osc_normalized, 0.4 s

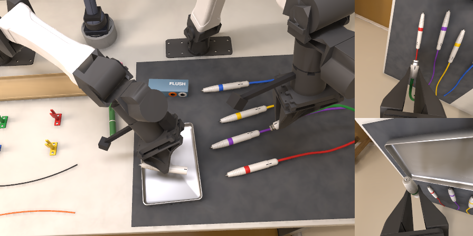R 456 196 78, 43 54 -72, -88 10 -45, 17. L 412 434 197, 21 16 -96, -96 -14 -23, 15. Camera 672 244 758, -44 -2 -90, 3 100 -4

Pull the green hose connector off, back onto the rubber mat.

[-0.016, 0.002, -0.019, -0.010, 0.007, 0.003, 0.82, 0.000, 0.000, 0.000, 0.000, 0.000, 0.000, 0.87]
